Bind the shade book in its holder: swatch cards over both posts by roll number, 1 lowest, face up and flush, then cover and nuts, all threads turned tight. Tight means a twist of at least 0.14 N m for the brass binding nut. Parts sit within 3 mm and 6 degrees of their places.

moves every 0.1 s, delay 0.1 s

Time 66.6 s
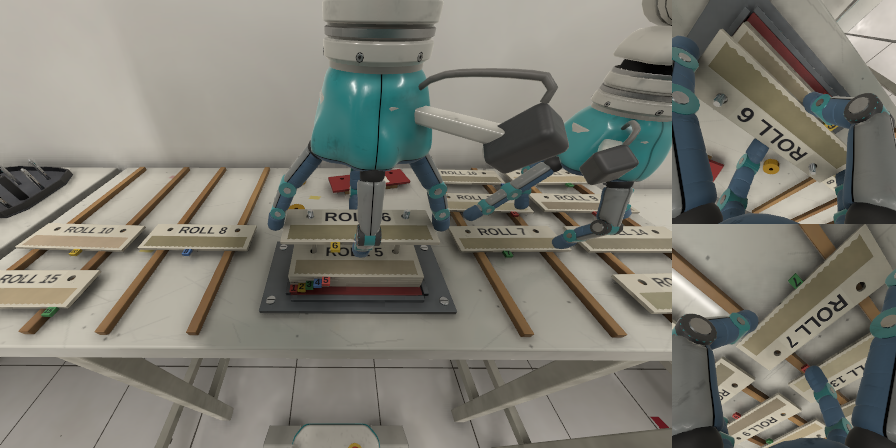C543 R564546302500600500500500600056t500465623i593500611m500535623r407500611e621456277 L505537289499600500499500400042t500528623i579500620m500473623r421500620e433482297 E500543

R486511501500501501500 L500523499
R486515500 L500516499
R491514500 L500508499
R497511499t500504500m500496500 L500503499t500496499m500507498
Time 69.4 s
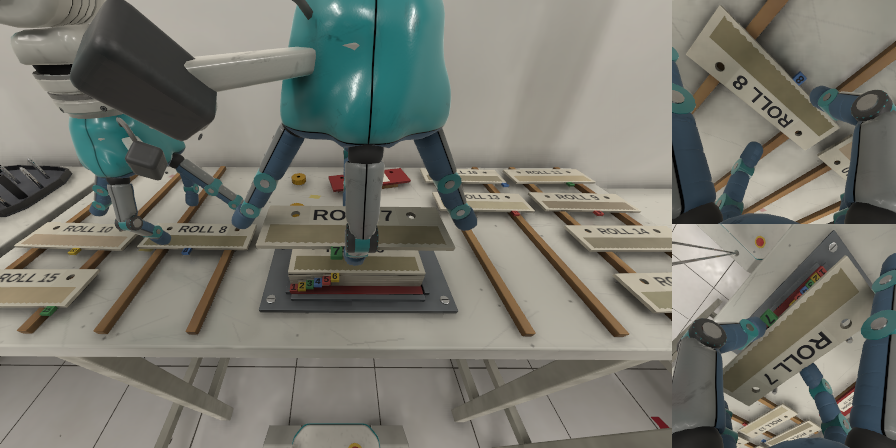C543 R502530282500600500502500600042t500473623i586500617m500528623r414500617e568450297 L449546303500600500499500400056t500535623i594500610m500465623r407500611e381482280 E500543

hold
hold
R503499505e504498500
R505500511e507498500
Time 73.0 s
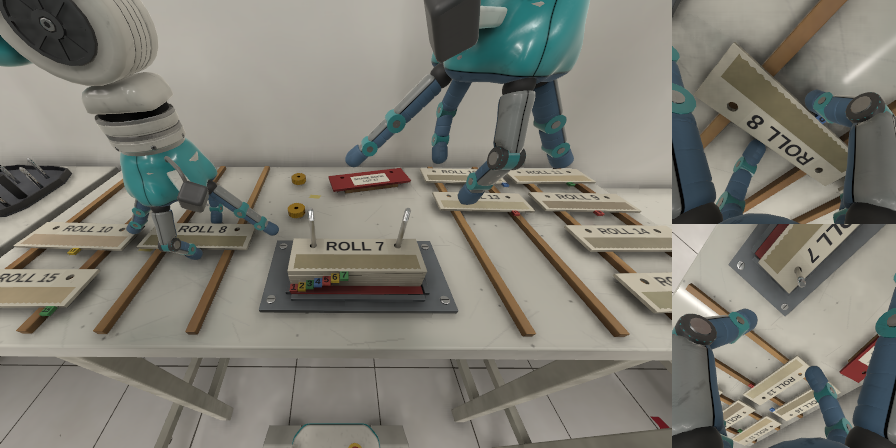C543 R530526298500600499502501600057t500464623i595500610m500535623r406500610e594447292 L455554303500600500497500400046t500529623i594500611m500469623r407500612e387488282 E500543

R550502517501500500500i502500498r497500497 L500497499t500499500m500503500
R549506517 L500491499t500495499i502500498m500506498r497500497
R548510517e530503480 L501482499t500493498i499500501m500509497r500500499
R548513517i503500497 L503470498i497500503r502500502
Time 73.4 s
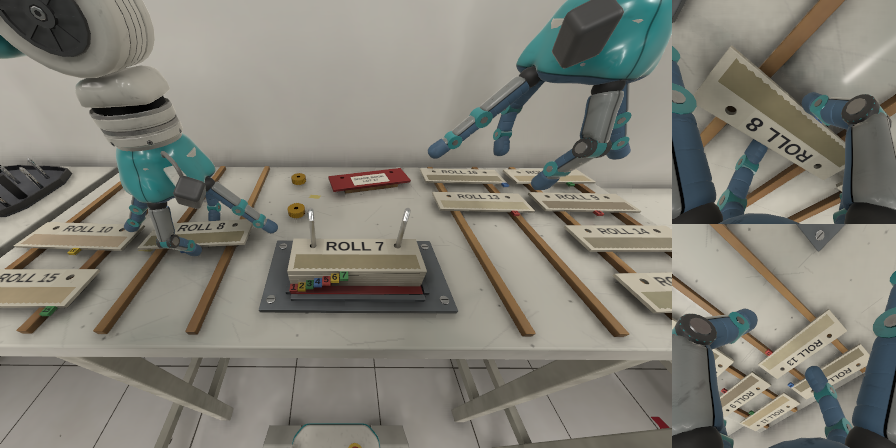C543 R552529306500600500502500600057t500464623i594500610m500535623r406500610e613448282 L455552303500600500497500400043t500527623i593500611m500471623r408500612e387487282 E500543

R547516517 L506460497t500492497i496500503m500509497r503500502
R547518516 L511454495500500501500i496500503r502500502
R546517516 L517454493500500503500t500493498i496500503r502500501
R546517516 L528465488500499503500i496500503m500510497r504500502
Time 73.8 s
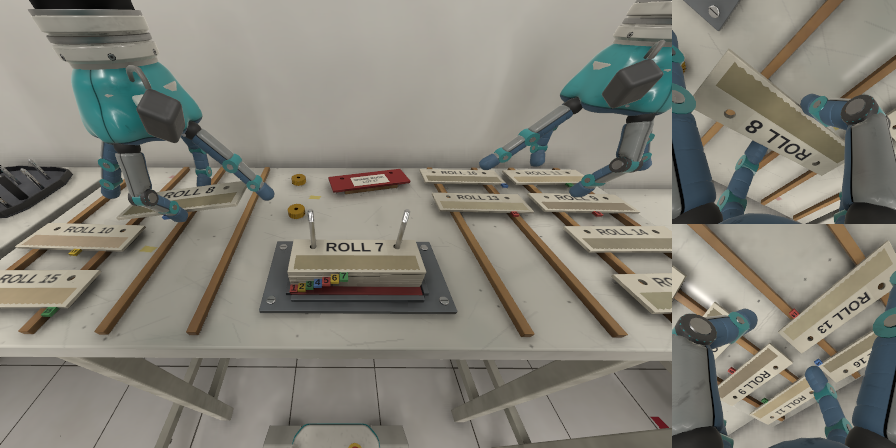C543 R573537314500600500502500600057t500464623i594500610m500535623r406500610e623451274 L459535301499600500497500400042t500526623i589500615m500471623r412500615e388479285 E500543

R545517516 L539478484500499503500
R540515514e508506492 L546489482500500503500i499500501r505500503
R533511511 L548496481500500503500r506500503
R523507508 L548499480500499503500
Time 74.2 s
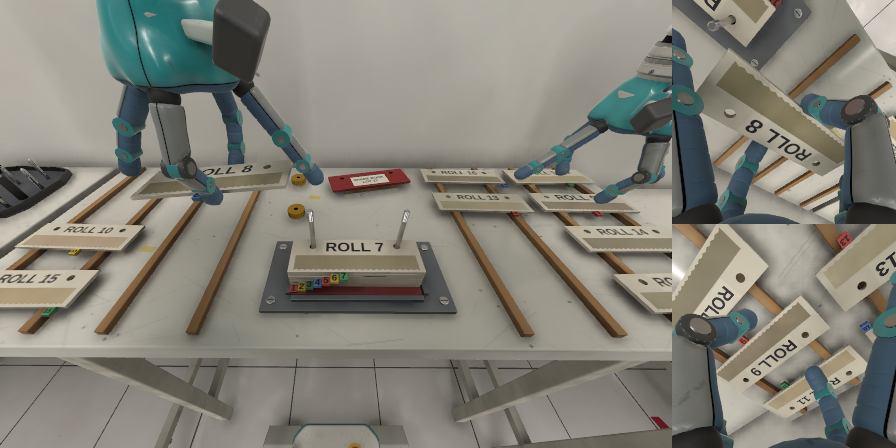C543 R591544320500600500502500600057t500464623i594500610m500535623r406500610e628455269 L476527295494600500497500400042t500526623i586500617m500471623r417500618e403475293 E500543

R515505505 L547499480500499503500
R508502503 L547499481500500503500
L545501481500500503500
L539502483500500502500
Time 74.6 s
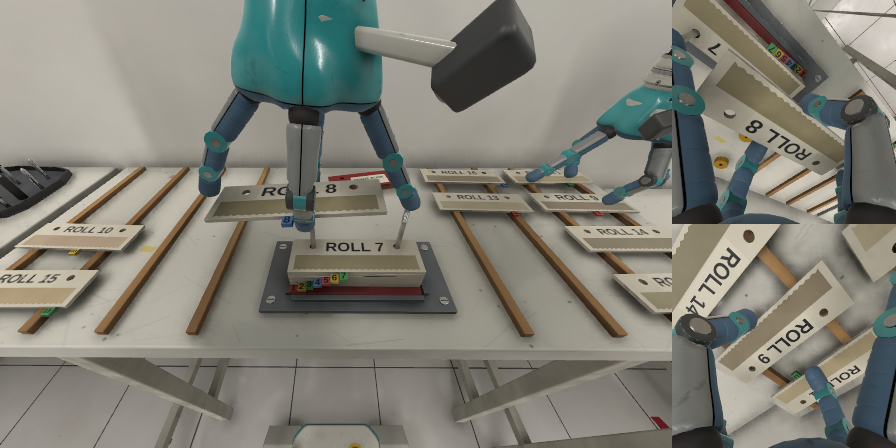C543 R597546322500600500502500600057t500464623i594500610m500535623r406500610e629457268 L496527286489599500498500400042t500526623i586500617m500471623r421500620e428475298 E500543

L532503486500500502500
L521506491
L512507495
L505504497
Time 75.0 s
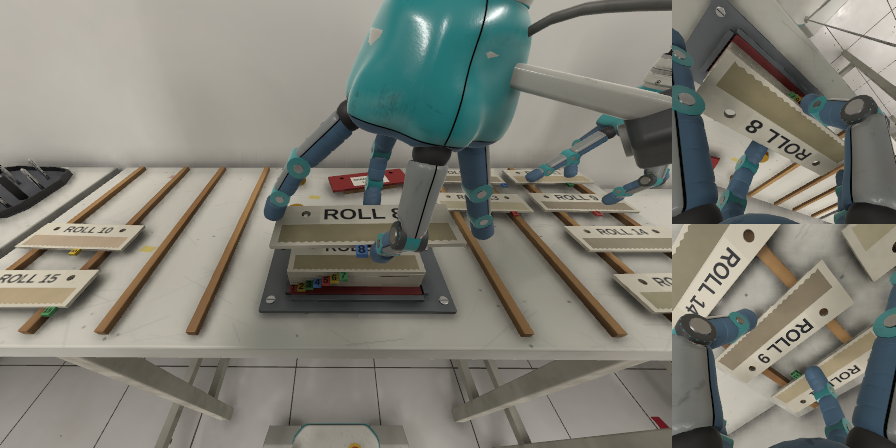C543 R597546323500600500502500600057t500464623i594500610m500535623r406500610e629457269 L508530281486599500498500400042t500526623i586500617m500471623r421500620e444476297 E500543

hold
hold
hold
L498499506
L497499512500500501500
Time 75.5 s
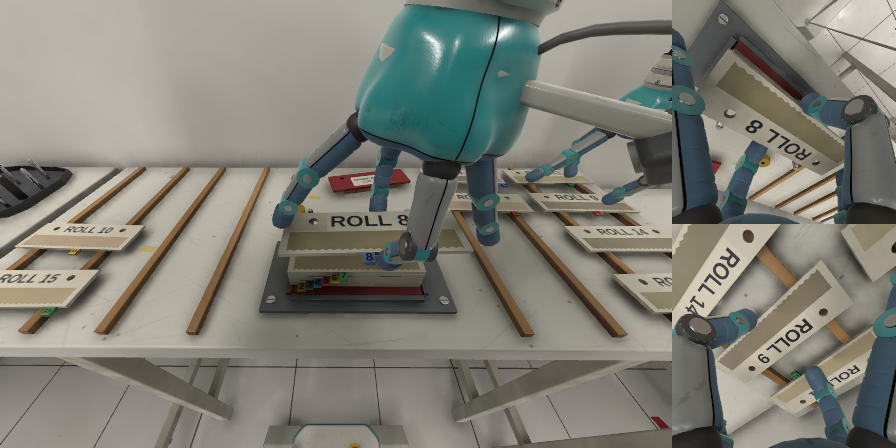C543 R597546322500600500502500600057t500464623i594500610m500535623r406500610e629457269 L509531281486599500498500400042t500526623i586500617m500471623r421500620e445477296 E500543

L497500514500500502500
L497501514500500503500
L498502510
L499502505
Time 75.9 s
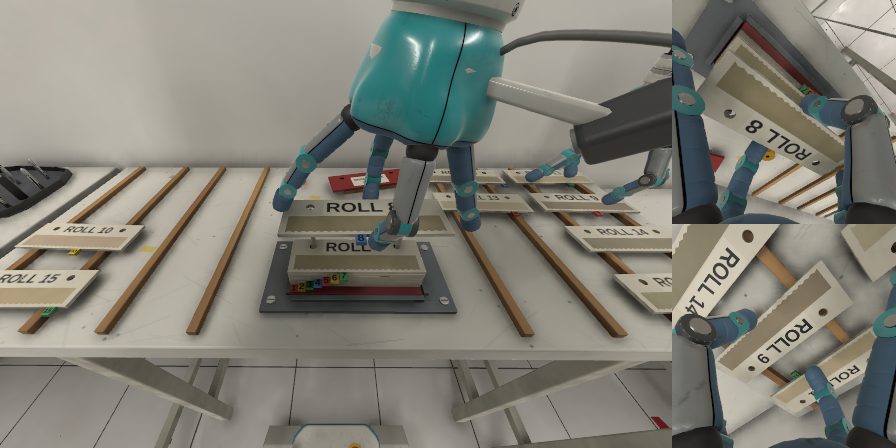C543 R597546322500600500502500600057t500464623i594500610m500535623r406500610e629457269 L508531286484599500498500400042t500526623i586500617m500471623r421500620e445476297 E500543

L499502501
L500502500
L500502499
L500502499
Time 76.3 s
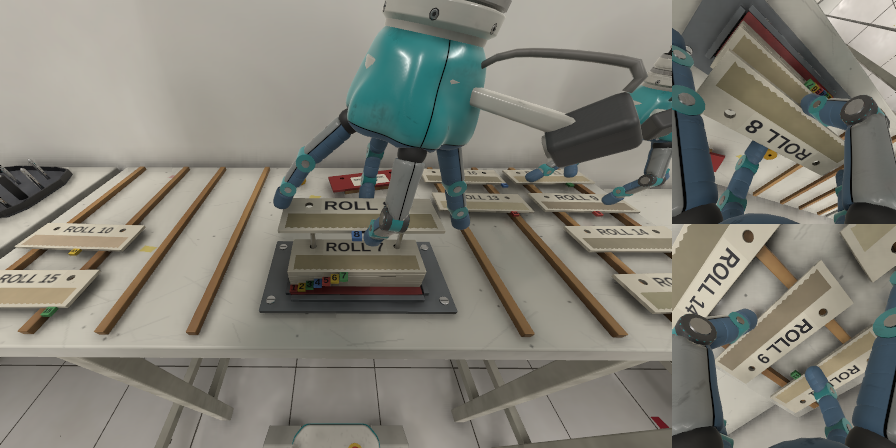C543 R597546322500600500502500600057t500464623i594500610m500535623r406500610e629457269 L508533288483599500498499400042t500526623i586500617m500471623r421500620e444477297 E500543

L500501499
hold
hold
R500503498500501500500 L500506499
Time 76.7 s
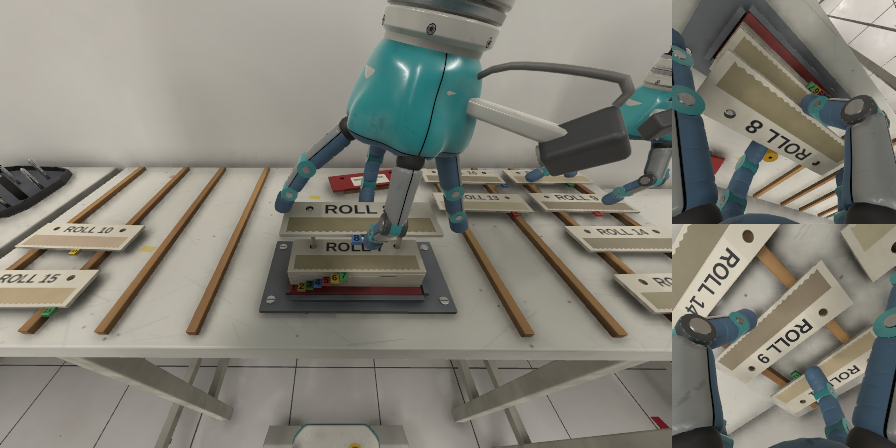C543 R597546322500600500502500600057t500464623i594500610m500535623r406500610e629457269 L508534288483599500498500400042t500526623i586500617m500471623r421500620e444477297 E500543

R500508498 L500514499500501500500
R500513498500501501500 L499520499
R501515498500501501500 L500523499
R500513498500501500500 L500519499
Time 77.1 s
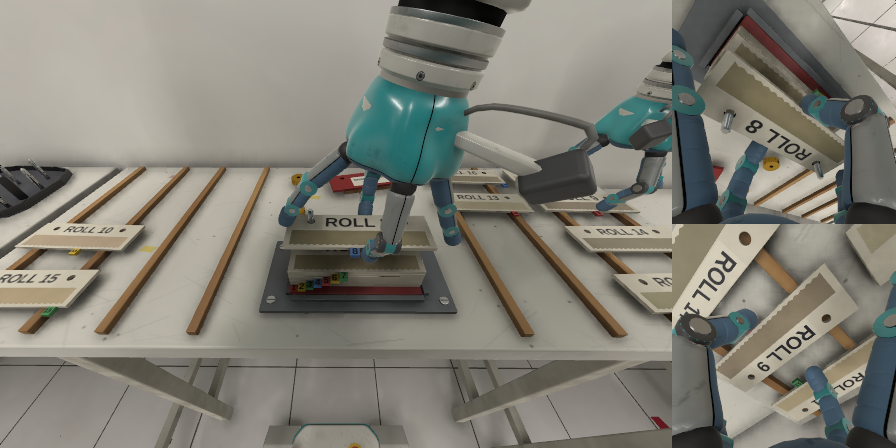C543 R597549322500600500503500600057t500464623i594500610m500535623r406500610e629459269 L508538288483599500497499400042t500526623i586500617m500471623r421500620e444480296 E500543

R500509499t500505500i502500498m500496500r498500498 L500513499
R500504499t500509500m500492500 L500507499
Rt500505499i501500499m500494499r499500499 L500502499t500495498m500507498
Rt500503500i502500498m500497500r498500498 Lt500498499m500502499
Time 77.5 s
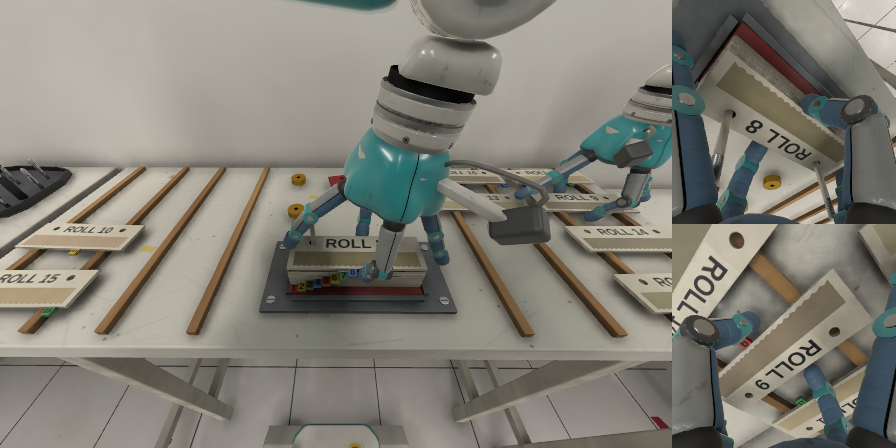C543 R597555322500600500504500600050t500469624i594500610m500532623r406500611e629461270 L507546288483599500497499400042t500526623i586500617m500471623r421500620e445484295 E500543

R500497499t500504500m500495500 L500497500t500501500m500499500
R500490499t500504499i502500498m500495499r498500498 L500490500t500502500m500498500
R497482498t500506498i499500501m500491497r501500500 L500481499500500499500t500504500m500497500
R487476494i497500502r503500502 L500468498500500498500t500504500m500496500
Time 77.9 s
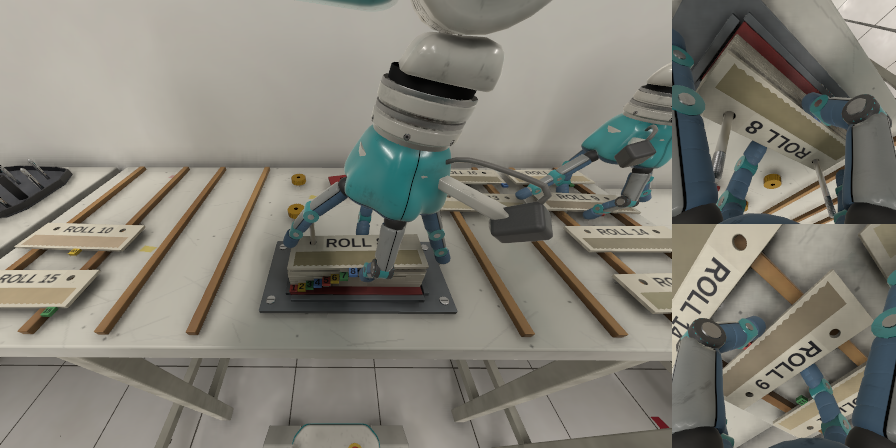C543 R597553322500600500504500600043t500472624i593500611m500529623r407500611e629461270 L508545289483599500497499400045t500528623i586500617m500470623r421500620e445483295 E500543

R474472489t500507498i496500503m500491497r503500503 L496459499500500498500t500507500i505500496m500496500r492500496
R464473484i496500503r502500501e495483502 L481464502500500498500t500505500r488500493e478486505
R458477481500500499500i494500504r501500500 L464475505i504500497r487500492
R455479480500500498500r502500501 L452486507500500498500r491500493
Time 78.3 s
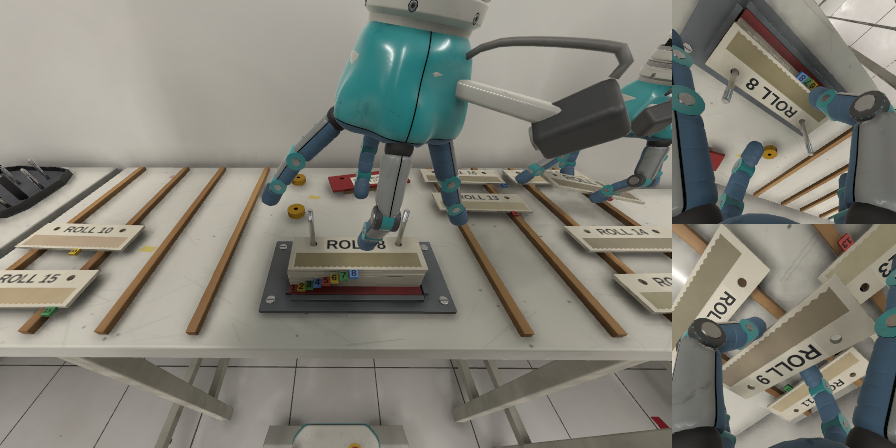C543 R587543318500600500504500600041t500473623i589500614m500528623r412500616e628455269 L504530289486599500497500400056t500535623i588500616m500465623r414500616e439476298 E500543

R455480481500500498500r505500503 L449494507500500498500i508500494r494500495
R455479481500499498500i496500502r506500503 L448498507500500498500
R455479480500499498500 L448499507
R454481480500500498500i496500502r504500502e474488520 L447500507500500499500
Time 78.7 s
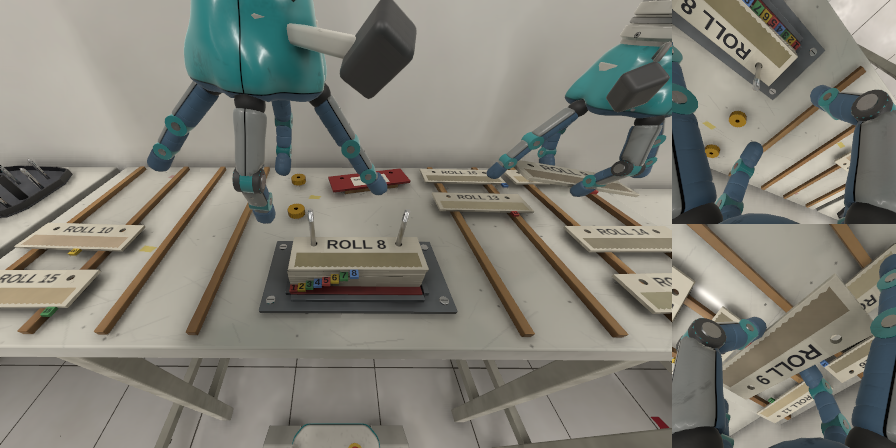C543 R568534310503600500504500600041t500473623i584500618m500528623r417500618e622450275 L483527292489599500497500400057t500535623i593500612m500465623r405500610e416474297 E500543

R454483480500500498500e468489522 L448501507500500498500i503500497r499500499
R454487480499500498500e464493523 L448505507500500498500
R453492480499499498500e461497523 L449509507500500498500i503500497
R452496479500499498500e454500523 L450513507500500498500
